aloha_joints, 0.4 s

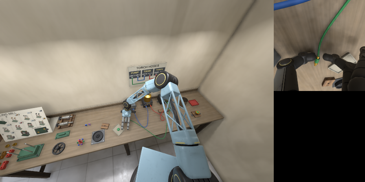R joints -17 70 36 97 -43 32 -124, 488 493 814, -20 12 -97, -94 -31 16, 19, tips 0 -22 158, 30 124 157, 0 20 160, -30 125 157. Torso joints 660. Base. Head 15 45. Camera 19 225 1814, 68 19 -71, 26 -96 0
[-0.298, 1.221, 0.630, 1.690, -0.758, 0.561, -2.167, 0.12, 0.000, -0.022, 0.158, 0.030, 0.124, 0.157, 0.000, 0.020, 0.160, -0.030, 0.125, 0.157, 0.660, 0.000, 0.000, 0.000, 0.268, 0.784]

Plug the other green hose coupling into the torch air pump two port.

[-0.302, 1.226, 0.624, 1.688, -0.762, 0.554, -2.164, 0.12, 0.000, -0.022, 0.158, 0.030, 0.124, 0.158, 0.000, 0.020, 0.160, -0.030, 0.125, 0.157, 0.660, 0.000, 0.000, 0.000, 0.268, 0.785]
